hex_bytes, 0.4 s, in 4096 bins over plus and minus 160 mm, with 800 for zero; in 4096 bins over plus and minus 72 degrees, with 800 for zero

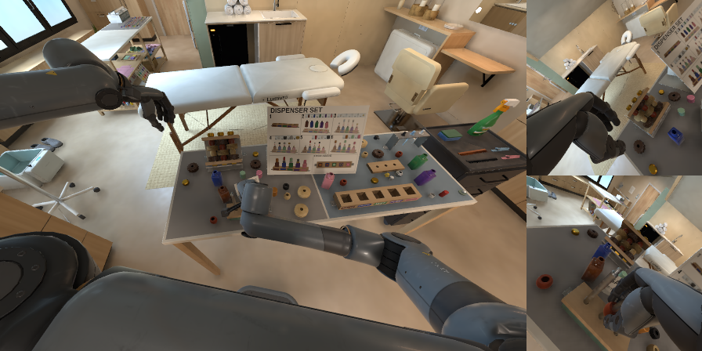R -62 578 320, 0 100 0, -30 0 95, 21, tips 16 27 123, 25 65 125, 6 65 125, -14 59 121. L -306 333 461, 0 100 0, -24 0 -97, 26, tips 16 -25 124, 25 -68 125, 6 -68 125, -15 -69 121. Base. Camera 1522, 0 79 61, 100 0 0

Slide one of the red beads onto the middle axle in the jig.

8017F884C800800800EF47FC7C280E800824805800817801800800800800800800800800800BA2800800800800800800800800800800800800800800800
